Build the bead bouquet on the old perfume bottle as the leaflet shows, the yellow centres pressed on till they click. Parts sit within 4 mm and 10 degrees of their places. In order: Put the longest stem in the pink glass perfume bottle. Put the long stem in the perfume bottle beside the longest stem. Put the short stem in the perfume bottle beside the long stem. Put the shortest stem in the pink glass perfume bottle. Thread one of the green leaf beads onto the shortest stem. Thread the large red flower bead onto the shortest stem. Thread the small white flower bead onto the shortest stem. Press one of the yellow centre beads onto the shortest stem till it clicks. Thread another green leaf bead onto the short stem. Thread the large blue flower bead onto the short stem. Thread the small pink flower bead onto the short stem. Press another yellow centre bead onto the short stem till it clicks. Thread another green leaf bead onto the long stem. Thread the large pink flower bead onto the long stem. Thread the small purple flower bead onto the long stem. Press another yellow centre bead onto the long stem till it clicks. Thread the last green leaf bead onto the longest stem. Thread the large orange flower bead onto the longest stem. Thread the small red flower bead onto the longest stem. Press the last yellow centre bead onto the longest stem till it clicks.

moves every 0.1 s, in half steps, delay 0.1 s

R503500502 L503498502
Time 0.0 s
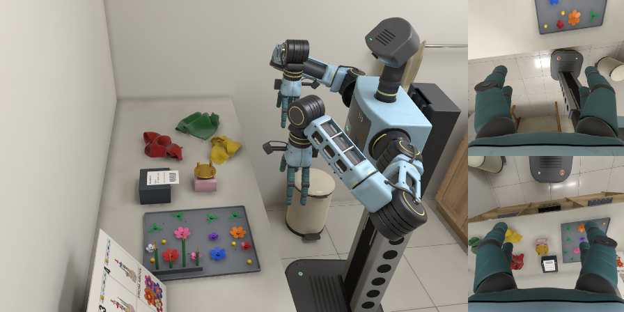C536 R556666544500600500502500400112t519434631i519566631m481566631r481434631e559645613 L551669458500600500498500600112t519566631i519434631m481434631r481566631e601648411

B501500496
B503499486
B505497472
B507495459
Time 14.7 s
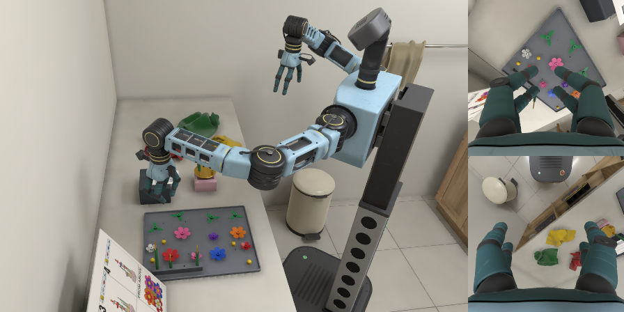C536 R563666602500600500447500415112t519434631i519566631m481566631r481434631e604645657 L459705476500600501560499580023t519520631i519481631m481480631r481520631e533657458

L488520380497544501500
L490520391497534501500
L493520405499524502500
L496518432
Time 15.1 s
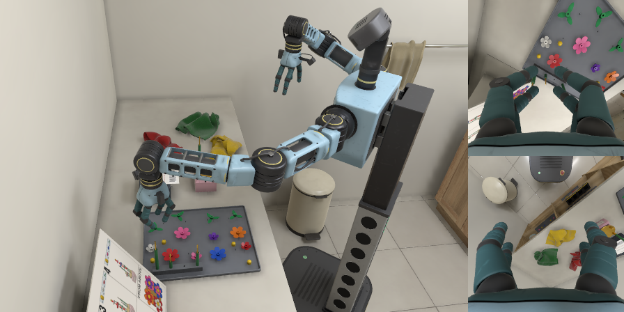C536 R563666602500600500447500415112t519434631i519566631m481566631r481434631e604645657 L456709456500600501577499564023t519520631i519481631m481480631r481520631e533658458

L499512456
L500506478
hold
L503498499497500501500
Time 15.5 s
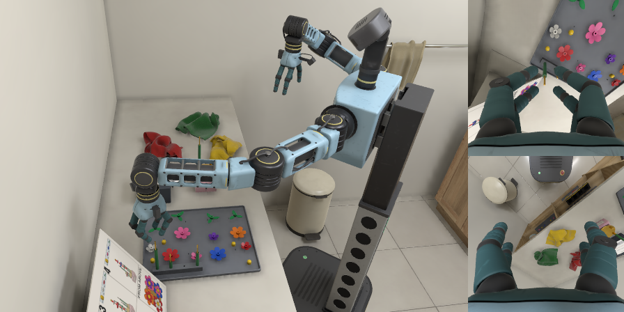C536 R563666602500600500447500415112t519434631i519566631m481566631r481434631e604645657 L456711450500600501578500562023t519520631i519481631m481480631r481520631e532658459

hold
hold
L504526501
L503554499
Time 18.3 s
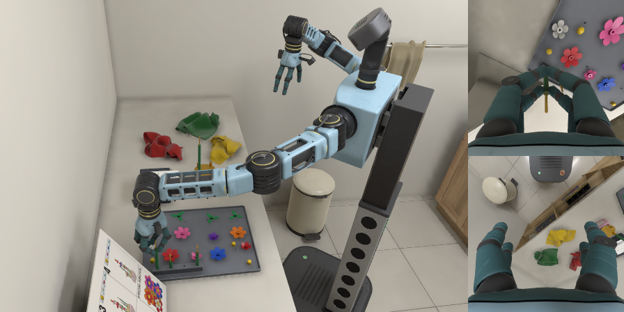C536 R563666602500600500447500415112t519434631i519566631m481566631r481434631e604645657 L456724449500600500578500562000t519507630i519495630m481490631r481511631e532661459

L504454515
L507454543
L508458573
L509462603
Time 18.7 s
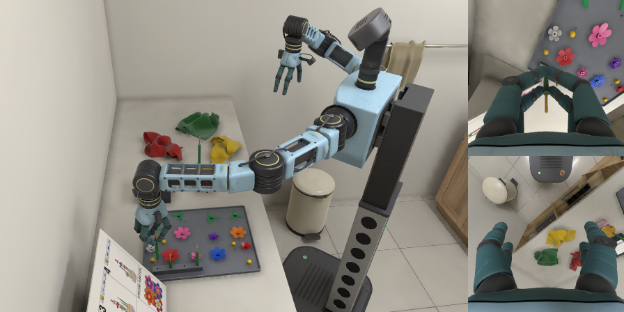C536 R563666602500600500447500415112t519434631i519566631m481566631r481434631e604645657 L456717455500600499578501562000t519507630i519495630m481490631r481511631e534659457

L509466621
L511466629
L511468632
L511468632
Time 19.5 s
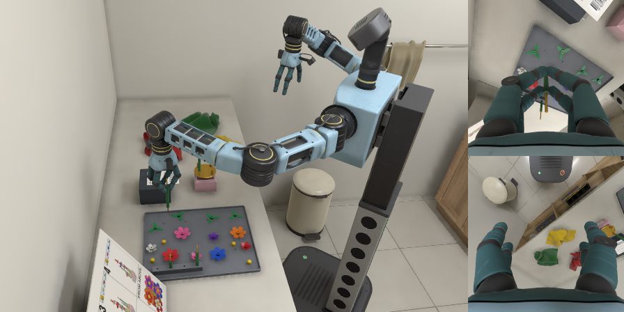C536 R563666602500600500447500415112t519434631i519566631m481566631r481434631e604645657 L459706501500600499578501562000t519507630i519495630m481490631r481511631e527658466

L512470630
L512472630
L514474631
L521478631
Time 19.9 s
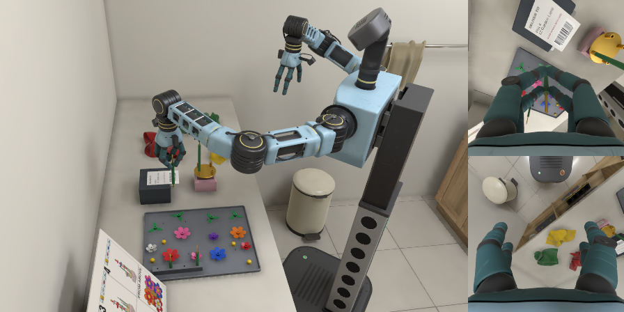C536 R563666602500600500447500415112t519434631i519566631m481566631r481434631e604645657 L461701525500600499578501562000t519507630i519495630m481490631r481511631e520656478

L531482628
L548492621
L563500614
L571508595
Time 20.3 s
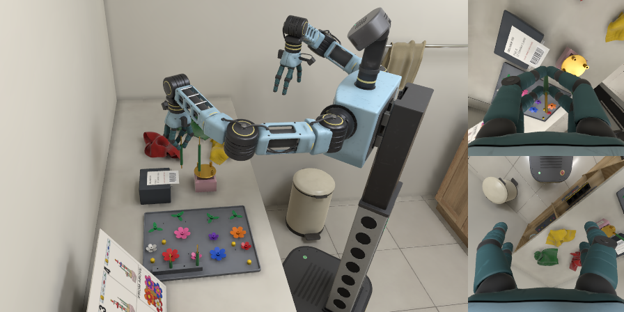C536 R563666602500600500447500415112t519434631i519566631m481566631r481434631e604645657 L468699547500600499578501562000t519507630i519495630m481490631r481511631e517656489

L569512576
L556512553
L538510533
L521504515
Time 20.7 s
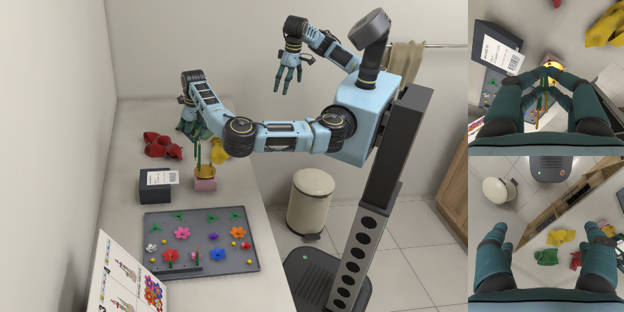C536 R564666602500600500447500415112t519434631i519566631m481566631r481434631e604645657 L478701558499600499578501562000t519507630i519495630m481490631r481511631e516657493

hold
L504498501
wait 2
L503502499
L504504498
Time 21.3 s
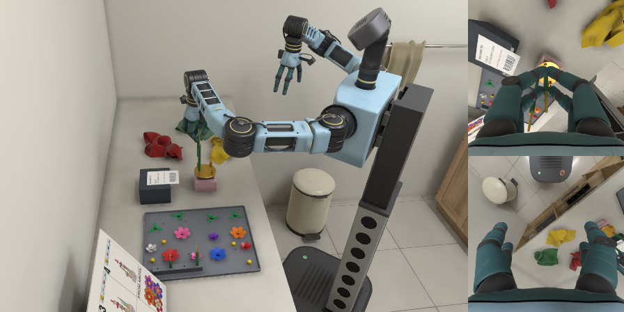C536 R563666602500600500447500415112t519434631i519566631m481566631r481434631e604645657 L479702559500600500578500562000t519507630i519495630m481490631r481511631e516657493

L502508497
L502508497
L502510497
L504512498
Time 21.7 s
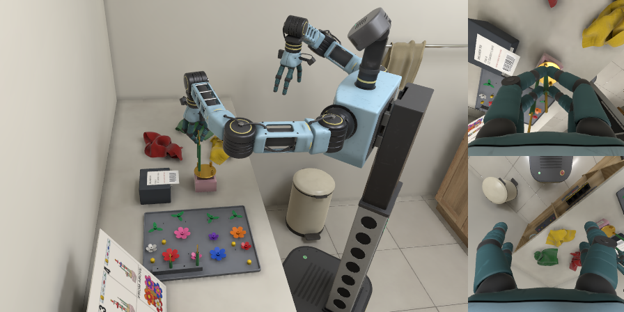C536 R563666602500600500447500415112t519434631i519566631m481566631r481434631e604645657 L479703559500600500578500562000t519507630i519495630m481490631r481511631e516658492

L503512499
L503512499
L503512499
L503512499
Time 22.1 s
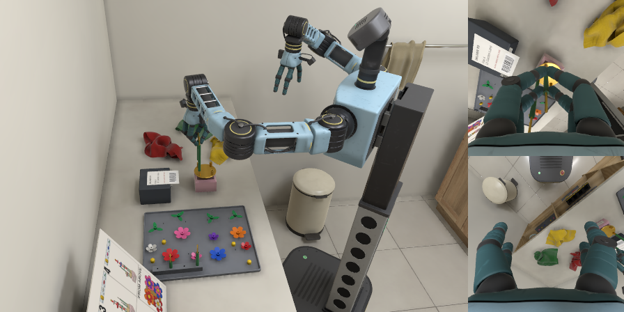C536 R563666602500600500447500415112t519434631i519566631m481566631r481434631e604645657 L479706558500600500578500562000t519507630i519495630m481490631r481511631e516659492

L503512499
L503512499e499496502
L504512501e500496500
L504508501e501502503
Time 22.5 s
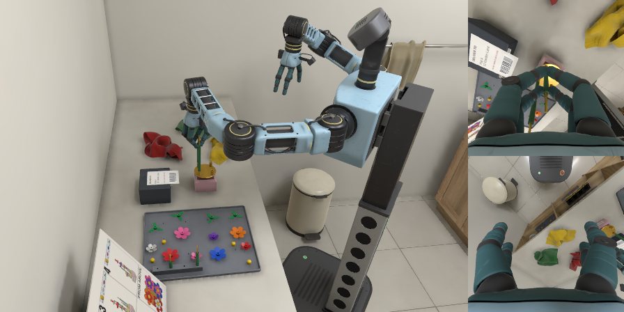C536 R563666602500600500447500415112t519434631i519566631m481566631r481434631e604645657 L479708558500600500578500562000t519507630i519495630m481490631r481511631e516659492

Le499506504
L503502499
hold
hold
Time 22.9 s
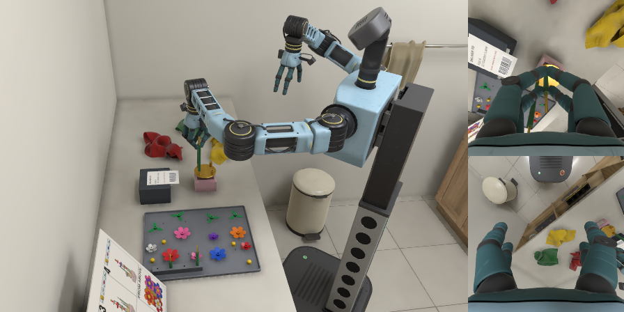C536 R564666602500600500447500415112t519434631i519566631m481566631r481434631e604645657 L479709558500600500578500562000t519507630i519495630m481490631r481511631e516659492

L502500501
L502496501t500497498i500507496m500509496r500491496
L502486501t500506500i500495499m500499499r500500499
L503474499t500512501i500486501m500492500r500508500
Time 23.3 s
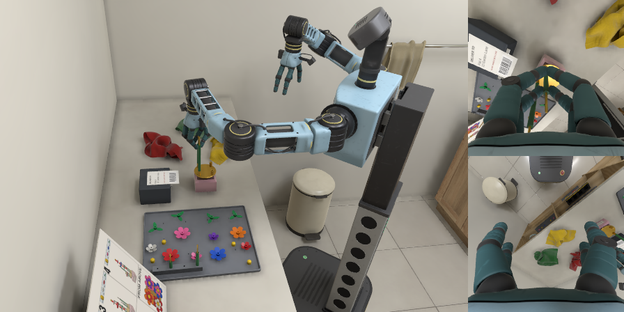C536 R563666602500600500447500415112t519434631i519566631m481566631r481434631e604645657 L479708558500600500578500562000t519508630i519495630m481489631r481511631e516659492

L504456498t500511501i500486501m500491500r500509500
L505440496m500491500r500508500
L504428491t500503500m500496500r500504500
L502422482500502500500r500501500
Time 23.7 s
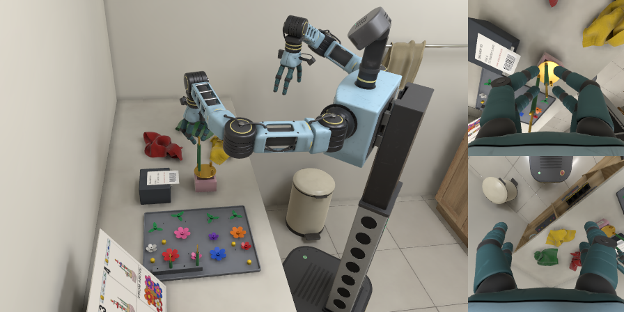C536 R563666602500600500447500415112t519434631i519566631m481566631r481434631e604645657 L479699558500600500578500562021t519519631i519481631m481480631r481520631e516656492

L502418462i500499500
L501416442500504500500
L501434421500504500500
L503460405498506499500
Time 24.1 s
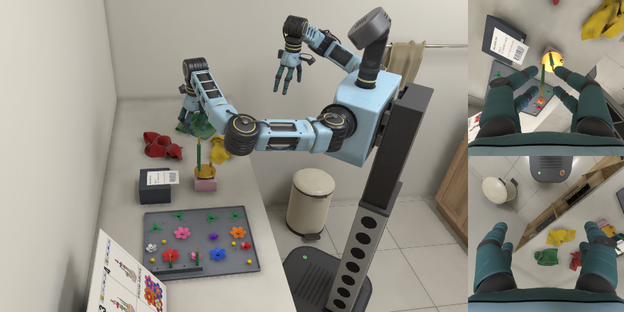C536 R563666602500600500447500415112t519434631i519566631m481566631r481434631e604645657 L479685549499600501579500561023t519520631i519481631m481480631r481520631e518651486

L504492391498506499500
L506516382498506499500
L509534378498506499500
L512542377498506499500
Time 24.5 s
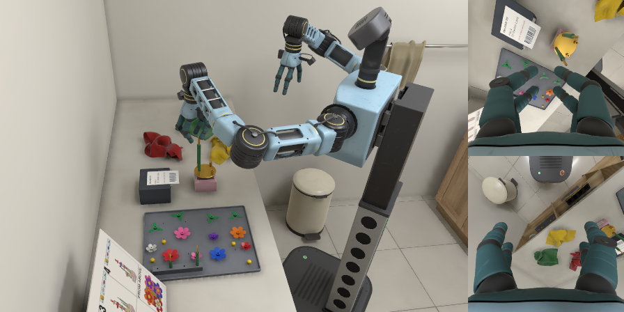C536 R563666602500600500447500415112t519434631i519566631m481566631r481434631e604645657 L479686528499600500582500558023t519520631i519481631m481480631r481520631e524653470

L513546378498506499500
L514548381498506499500
L516550382498506499500
L516550382500506500500
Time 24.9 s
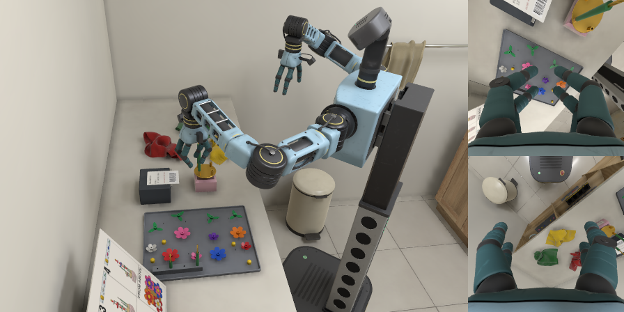C536 R563666602500600500447500415112t519434631i519566631m481566631r481434631e604645657 L481695506500600500584500554023t519520631i519481631m481480631r481520631e536656455

L516550382500506500500
L517550383500506500500e566506450
L516552385498506499500e560506459
L514550384498506499500e559506463
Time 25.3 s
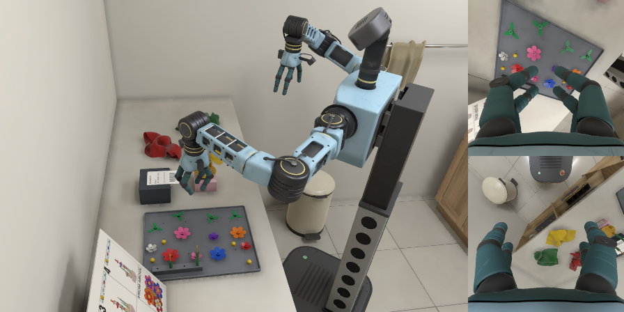C536 R563666602500600500447500415112t519434631i519566631m481566631r481434631e604645657 L483705485500600501586500551023t519520631i519481631m481480631r481520631e549657445

L514550384e554502471
L515550386499504502500e551502475
L515548396499504502500
L512540411
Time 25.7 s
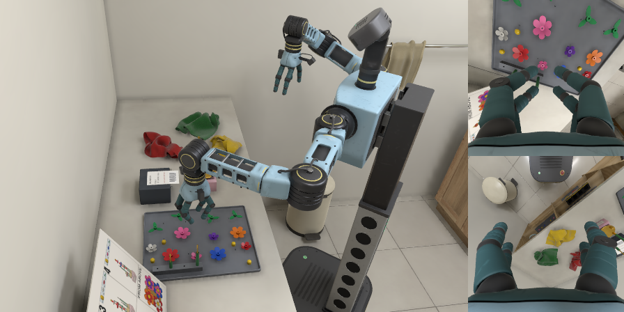C536 R563666602500600500447500415112t519434631i519566631m481566631r481434631e604645657 L485714465500600500588500548023t519520631i519481631m481480631r481520631e559657440

L511530435
L507518458
L505508479
L503502492
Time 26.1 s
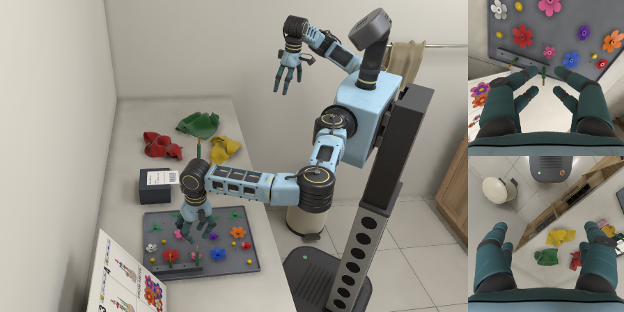C536 R563666602500600500447500415112t519434631i519566631m481566631r481434631e604645657 L486719455500600500588500548023t519520631i519481631m481480631r481520631e561657439

hold
hold
hold
L503530499
L503562499
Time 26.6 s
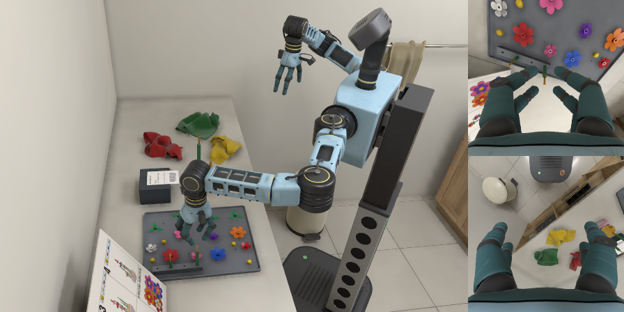C536 R563666602500600500447500415112t519434631i519566631m481566631r481434631e604645657 L486719455500600500588500548023t519520631i519481631m481480631r481520631e561657439

L501582498
L501578498
L501568498
L503558499
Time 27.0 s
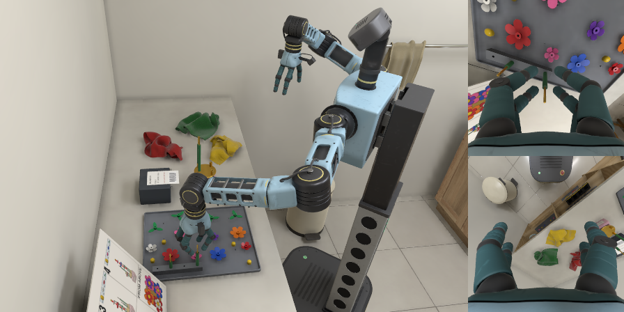C536 R563666602500600500447500415112t519434631i519566631m481566631r481434631e604645657 L486733454500600500588500548023t519520631i519481631m481480631r481520631e558657441

L503544499
L503532499t500495500i500505500m500505500r500495500
hold
Lt500495500i500505500
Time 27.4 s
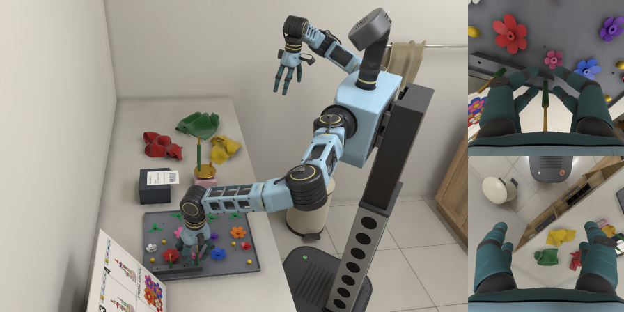C536 R563666602500600500447500415112t519434631i519566631m481566631r481434631e604645657 L486741454500600500588500548018t519517631i519483631m481482631r481518631e556658441

Lt500495500i500505500m500505500r500495500
Lt500495500i500505500m500505500r500495500
Lt500495500i500505500m500505500
Lt500495500i500505500m500505500r500495500
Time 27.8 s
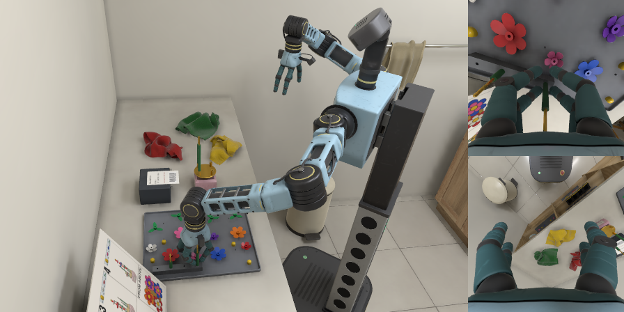C536 R563666602500600500447500415112t519434631i519566631m481566631r481434631e604645657 L486742454500600500588500548006t519511631i519488631m481488631r481512631e556658441

Lt500495500i500505500m500499500r500500499
L502496501t500495500i500505500m500499500r500501500
L502484501t500499499i500502498m500505498r500496498
L502472501t500497498i500507497m500510497r500490497
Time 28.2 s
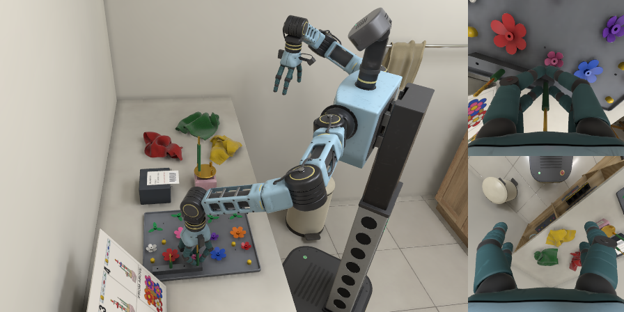C536 R563666602500600500447500415112t519434631i519566631m481566631r481434631e604645657 L486741454500600500588500548000t519506631i519492632m481487631r481512631e556657441

L504460505t500494496i500511494m500515494r500486494e509502494
L506456512t500493496i500512494m500515494r500485494e511502495
L511458537500504500500e511502495
L518464566500508500500e504502498
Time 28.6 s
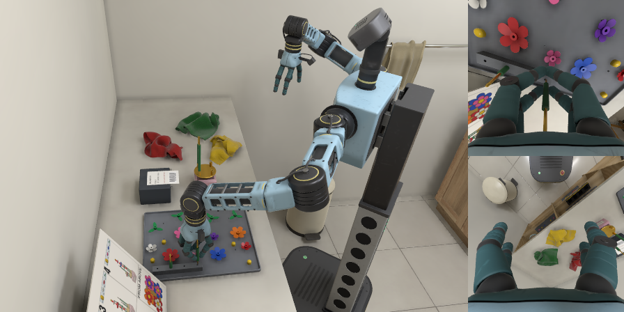C536 R563666602500600500447500415112t519434631i519566631m481566631r481434631e604645657 L486735456499600500588501548000t519506630i519494630m481490631r481511631e559657440

L523470594500518500500
L528472611501526498500m500514493
L531472621501534498500
L531474624501538498500
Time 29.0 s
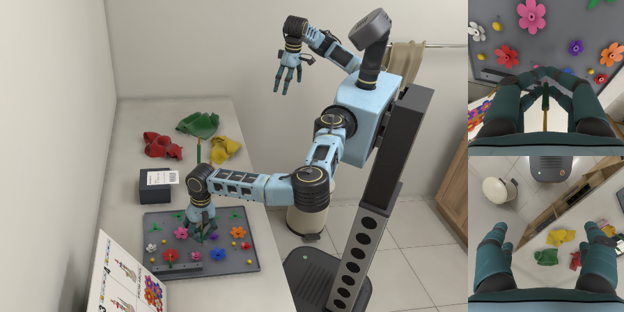C536 R563666602500600500447500415112t519434631i519566631m481566631r481434631e604645657 L490729472499600500593501537000t519506630i519494630m481490631r481510631e558657441

L531474624500540500500
L531476624501540498500
L532476626501542498500
L530476625501540498500
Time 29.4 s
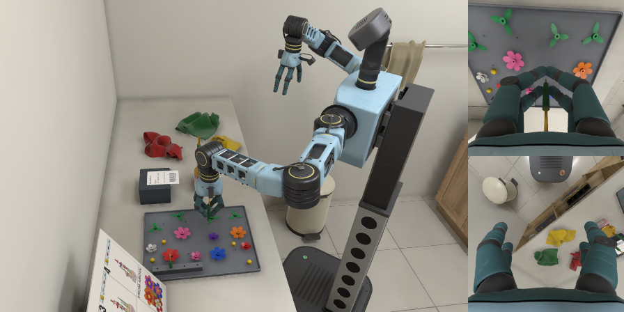C536 R563666602500600500447500415112t519434631i519566631m481566631r481434631e604645657 L495725494499600499599501513000t519506630i519494630m481490631r481510631e550658444

L530476625501540498500
L531476624501540498500m500514494
L530476625503542499500
L530476625502540501500e425502570
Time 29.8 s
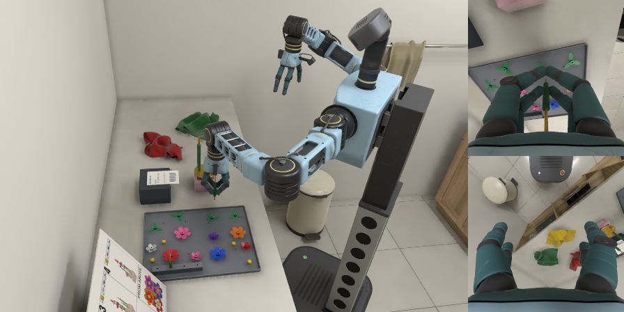C536 R563666602500600500447500415112t519434631i519566631m481566631r481434631e604645657 L500721517500600499599500488000t519506630i519494630m481490631r481510631e538659453

L526478625502540501500e424496582
L520478626500540500500
L506482625500540500500
L494484622503536499500
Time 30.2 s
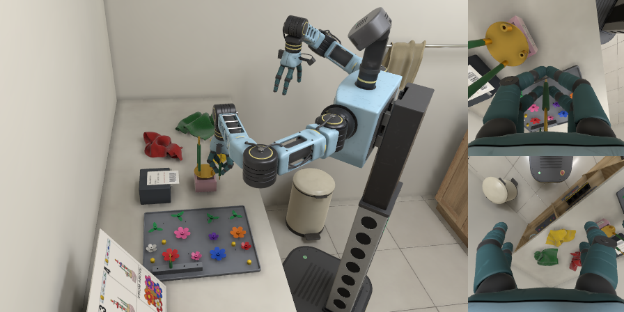C536 R563666602500600500447500415112t519434631i519566631m481566631r481434631e604645657 L504717540500600499593500463000t519506630i519494630m481490631r481510631e524659470

L478492606503528499500
L465500585502518501500
L466504557
L473506532
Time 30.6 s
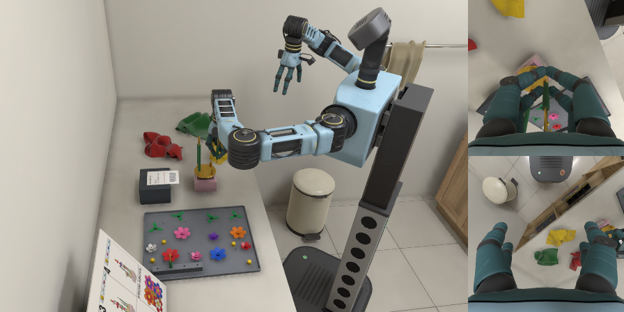C536 R563666602500600500447500415112t519434631i519566631m481566631r481434631e604645657 L499716558500600499586499448000t519506630i519494630m481490631r481510631e518659486

L484504513
L493502503502500501500
hold
hold
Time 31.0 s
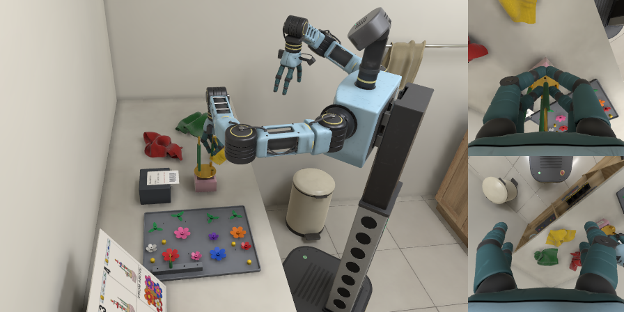C536 R563666602500600500447500415112t519434631i519566631m481566631r481434631e604645657 L496717561500600499585500448000t519506630i519494630m481490631r481510631e517659488

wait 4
L501498498
hold
hold
hold
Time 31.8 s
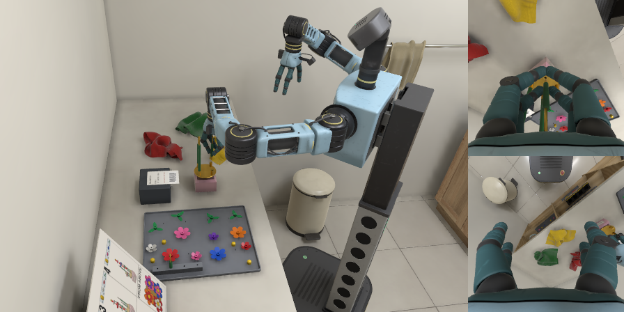C536 R563666602500600500447500415112t519434631i519566631m481566631r481434631e604645657 L496717561500600500585500448000t519506630i519494630m481490631r481510631e517659487

L503500499
L501502498
L499506497
L498508496
L498510496
